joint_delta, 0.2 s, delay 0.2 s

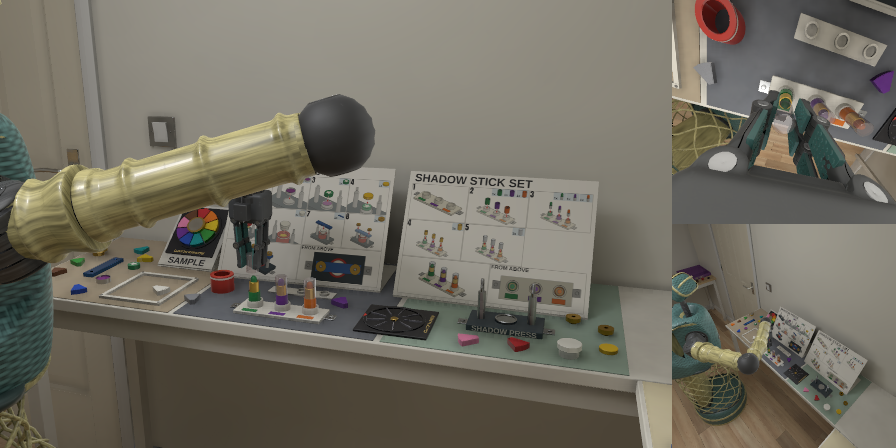R joints 115 49 67 126 -78 -77 46, 585 -151 119, -1 1 -100, 44 -90 -2, 23. Torso joints 575. Base. Camera -273 -1293 584, 67 69 -27, 71 -70 -1

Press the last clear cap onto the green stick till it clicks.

R499503495499496500493489 B500500500
